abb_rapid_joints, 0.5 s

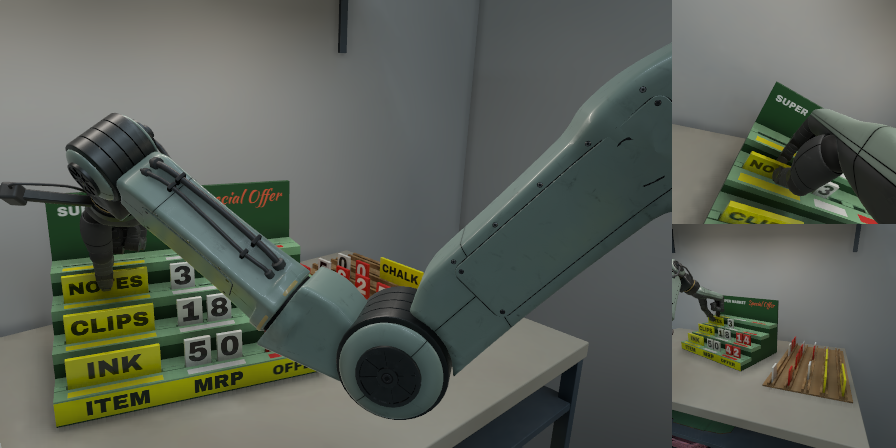R joints -52 32 92 -38 -87 50, 600 461 141, 26 9 -96, 96 -13 25, 0, tips 19 43 148, 22 66 150, 8 54 76, -14 52 67. Torso joints 633. Base. Camera -169 424 416, 90 -35 -27, -36 -93 3
MoveAbsJ [-52.0,32.5,92.2,-38.5,-87.3,49.6], vmax, fine, tool0;
g_MoveTo 0.0;
Set_thumb [19.3,43.0,148.5];
Set_index [22.0,66.1,150.4];
Set_middle [8.4,53.5,75.8];
Set_ring [-13.9,52.1,67.4];
Set_torso [633.0];
Set_base [0.0,0.0,0.0];

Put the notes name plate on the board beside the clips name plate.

MoveAbsJ [-51.5,32.9,95.7,-39.3,-90.5,48.3], vmax, fine, tool0;
g_MoveTo 11.8;
Set_thumb [20.1,33.7,148.6];
Set_index [21.0,76.7,149.9];
Set_middle [8.4,51.3,81.9];
Set_ring [-13.9,48.8,75.9];
Set_base [-0.1,0.0,0.0];
